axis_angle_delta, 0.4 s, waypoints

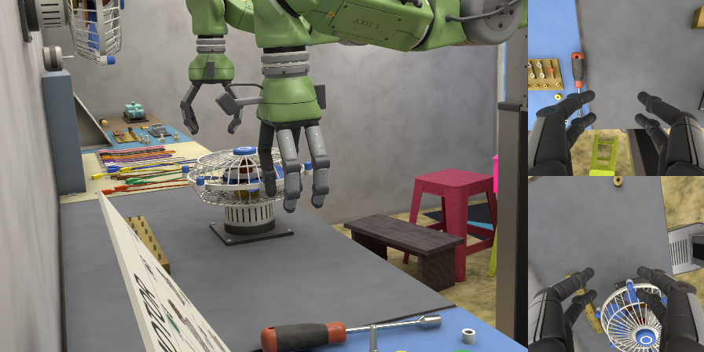R 549 -258 185, 6 -1 -100, -96 27 -6, 60, tips 19 -38 146, 18 38 146, -18 38 146, -18 -38 146. L 570 252 160, 0 0 -100, -4 -100 0, 60, tips 19 38 146, 18 -38 147, -18 -38 146, -18 38 147. Base. Camera 836 970 355, -30 -93 -22, -95 32 -7

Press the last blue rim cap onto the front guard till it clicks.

right position: 1.2 -9.4 -1.3; rotation: 0.12 0.99 0.02 2.6; gripper: 6.1; thumb: 0.0 0.0 0.0; index: 0.0 0.0 0.0; middle: 0.0 0.0 0.0; ring: 0.0 0.0 0.0
left position: 0.0 0.0 0.0; gripper: 6.0; thumb: 0.0 0.0 0.0; index: 0.0 0.0 0.0; middle: 0.0 0.0 0.0; ring: 0.0 0.0 0.0
base: 0.0 0.0 0.0
